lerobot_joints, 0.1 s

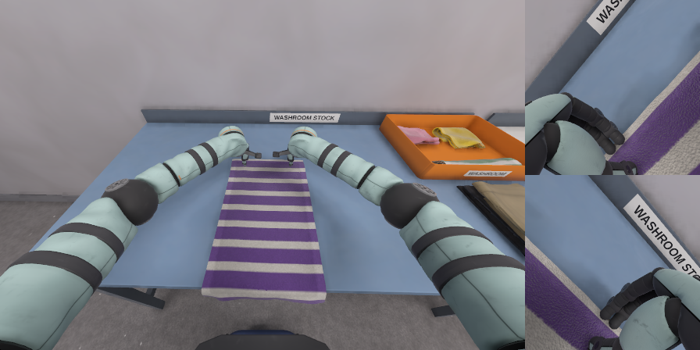R joints 79 29 -57 58 58 -72 73, 723 -113 815, 5 -1 -100, 100 -6 5, 19, tips 13 24 104, 18 55 105, 4 55 105. L joints 82 24 -59 52 59 -66 65, 727 70 816, 6 0 -100, -100 6 -6, 19, tips 13 -24 105, 17 -55 105, 3 -55 105. Torso joints 178. Base. Head 0 34. Camera 192 0 1295, 69 0 -73, 0 -100 0
{"right_j1.pos": 78.9, "right_j2.pos": 29.1, "right_j3.pos": -57.2, "right_j4.pos": 57.6, "right_j5.pos": 58.2, "right_j6.pos": -72.4, "right_j7.pos": 72.9, "right_grip.pos": 23, "right_thumb_x.pos": 12.6, "right_thumb_y.pos": 23.9, "right_thumb_z.pos": 103.9, "right_index_x.pos": 17.6, "right_index_y.pos": 55.2, "right_index_z.pos": 105.3, "right_middle_x.pos": 3.8, "right_middle_y.pos": 55.3, "right_middle_z.pos": 105.3, "left_j1.pos": 81.8, "left_j2.pos": 24.3, "left_j3.pos": -59.2, "left_j4.pos": 51.9, "left_j5.pos": 59.5, "left_j6.pos": -66.5, "left_j7.pos": 64.8, "left_grip.pos": 23, "left_thumb_x.pos": 12.9, "left_thumb_y.pos": -23.9, "left_thumb_z.pos": 104.6, "left_index_x.pos": 17.3, "left_index_y.pos": -55.3, "left_index_z.pos": 105.2, "left_middle_x.pos": 3.3, "left_middle_y.pos": -55.2, "left_middle_z.pos": 105.5, "t1.pos": 178.4, "forward.pos": 0.0, "left.pos": 0.0, "turn_left.pos": 0.0, "pan.pos": 0.0, "tilt.pos": 34.3}

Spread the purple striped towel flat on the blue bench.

{"right_j1.pos": 78.9, "right_j2.pos": 29.0, "right_j3.pos": -57.2, "right_j4.pos": 57.5, "right_j5.pos": 58.1, "right_j6.pos": -72.2, "right_j7.pos": 72.9, "right_grip.pos": 25, "right_thumb_x.pos": 12.8, "right_thumb_y.pos": 23.4, "right_thumb_z.pos": 104.9, "right_index_x.pos": 17.7, "right_index_y.pos": 55.3, "right_index_z.pos": 105.7, "right_middle_x.pos": 3.8, "right_middle_y.pos": 55.5, "right_middle_z.pos": 105.4, "left_j1.pos": 81.8, "left_j2.pos": 24.3, "left_j3.pos": -59.2, "left_j4.pos": 51.8, "left_j5.pos": 59.4, "left_j6.pos": -66.3, "left_j7.pos": 64.8, "left_grip.pos": 25, "left_thumb_x.pos": 11.9, "left_thumb_y.pos": -22.8, "left_thumb_z.pos": 104.5, "left_index_x.pos": 17.3, "left_index_y.pos": -55.6, "left_index_z.pos": 105.2, "left_middle_x.pos": 3.4, "left_middle_y.pos": -55.4, "left_middle_z.pos": 105.5, "t1.pos": 178.3, "forward.pos": 0.1, "left.pos": 0.0, "turn_left.pos": 0.0, "pan.pos": 0.0, "tilt.pos": 34.2}
